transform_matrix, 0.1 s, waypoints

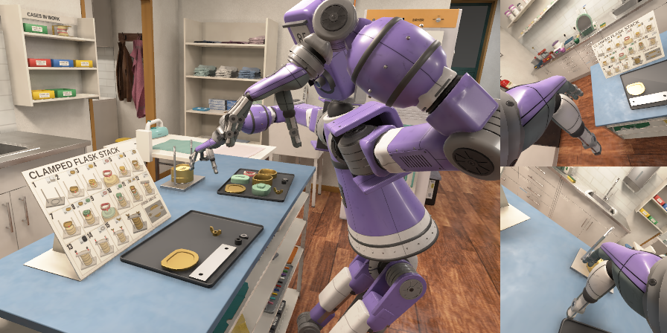R 517 -398 113, 1 0 -100, 94 -33 1, 96, tips 15 -9 124, 24 103 125, 6 103 125, -10 40 66. L 300 375 407, 0 0 -100, -100 0 0, 96, tips 15 12 123, 21 -106 124, 4 -106 125, -13 -107 122. Base. Camera 321 999 536, 0 -96 -28, -100 -2 4
right matrix: 0.331 0.944 0.013 0.517 0.944 -0.331 -0.004 -0.398 0.000 0.014 -1.000 0.113; gripper: 0.096; thumb: 0.015 -0.009 0.124; index: 0.024 0.103 0.125; middle: 0.006 0.103 0.125; ring: -0.010 0.040 0.066
left matrix: 0.002 -1.000 0.001 0.300 -1.000 -0.002 -0.001 0.375 0.001 -0.001 -1.000 0.407; gripper: 0.096; thumb: 0.015 0.012 0.123; index: 0.021 -0.106 0.124; middle: 0.004 -0.106 0.125; ring: -0.013 -0.107 0.122
base: 0.000 0.000 0.000

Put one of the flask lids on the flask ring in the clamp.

right matrix: 0.326 0.945 0.000 0.514 0.945 -0.326 -0.004 -0.346 -0.004 0.002 -1.000 0.109; thumb: 0.015 -0.008 0.124; index: 0.024 0.102 0.125; middle: 0.006 0.102 0.125
left matrix: 0.001 -1.000 0.001 0.300 -1.000 -0.001 0.000 0.375 0.000 -0.001 -1.000 0.408
